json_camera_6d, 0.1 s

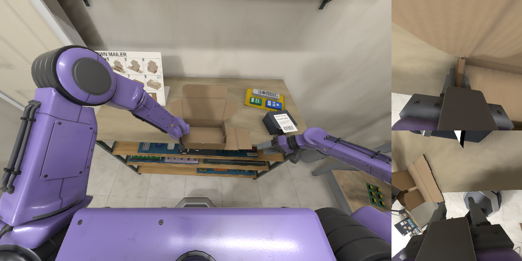R 350 98 692, -63 31 71, 75 48 46, 54. L -75 -5 742, 2 2 100, 100 3 -2, 13. Base. Head 0 57. Camera 1495, 0 -54 -84
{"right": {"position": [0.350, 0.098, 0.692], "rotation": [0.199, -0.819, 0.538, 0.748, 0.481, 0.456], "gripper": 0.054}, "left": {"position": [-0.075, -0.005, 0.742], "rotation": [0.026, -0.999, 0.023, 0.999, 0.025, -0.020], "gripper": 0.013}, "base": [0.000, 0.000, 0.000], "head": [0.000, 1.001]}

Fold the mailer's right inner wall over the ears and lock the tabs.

{"right": {"position": [0.341, 0.112, 0.721], "rotation": [0.202, -0.819, 0.536, 0.752, 0.481, 0.451], "gripper": 0.054}, "left": {"position": [-0.076, 0.000, 0.749], "rotation": [0.029, -1.000, 0.009, 0.999, 0.029, -0.020], "gripper": 0.006}, "base": [0.000, 0.000, 0.000], "head": [0.002, 0.999]}
